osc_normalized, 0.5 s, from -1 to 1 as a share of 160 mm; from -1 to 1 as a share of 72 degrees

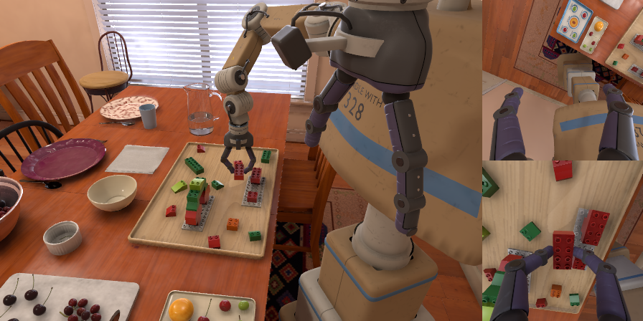R 186 -457 86, 1 -1 -100, -94 35 -1, 25, tips 0 -20 145, 0 21 146. L 280 162 513, 0 0 -100, 0 -100 0, 126, tips 0 75 146, 0 -74 147. Base. Camera 468 371 695, -28 -79 -55, -94 34 -1

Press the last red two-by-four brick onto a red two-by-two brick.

[-0.101, 0.394, -0.081, 0.001, 0.000, -0.104, 0.84, 0.000, 0.000, 0.000, 0.000, 0.000, 0.000, 0.000, 0.000, 0.000, 0.000, 0.000, 0.000, -1.00, 0.000, 0.000, 0.000, 0.000, 0.000, 0.000, 0.000, 0.000, 0.000]
